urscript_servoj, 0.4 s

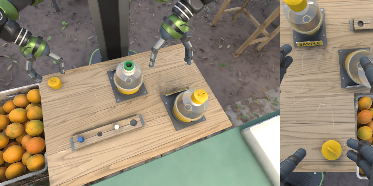R joints 6 -4 105 47 -103 59, 485 -153 82, 36 18 -91, 45 -89 0, 71, tips 0 -45 145, 12 43 146, -12 44 147. L joints 27 -6 129 46 -104 87, 462 313 204, 40 9 -91, 23 -97 0, 120, tips 0 69 146, 12 -68 147, -12 -68 147. Torso joints 688. Camera 806 189 635, -44 4 -90, -5 100 7
servoj([0.1027, -0.0626, 1.8383, 0.8152, -1.8018, 1.0294]) # right
rq_move(111) # right
set_thumb([0.000, -0.045, 0.145]) # right
set_index([0.012, 0.043, 0.146]) # right
set_middle([-0.012, 0.044, 0.147]) # right
servoj([0.4706, -0.0991, 2.2455, 0.8073, -1.8217, 1.5263]) # left
rq_move(12) # left
set_thumb([0.000, 0.069, 0.146]) # left
set_index([0.012, -0.068, 0.147]) # left
set_middle([-0.012, -0.068, 0.147]) # left
set_torso([0.688])

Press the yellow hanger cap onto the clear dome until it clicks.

servoj([0.1287, -0.0671, 1.7666, 0.7994, -1.7600, 0.9603]) # right
rq_move(110) # right
set_thumb([0.000, -0.046, 0.145]) # right
set_index([0.012, 0.044, 0.146]) # right
rq_move(11) # left
set_thumb([0.000, 0.070, 0.146]) # left
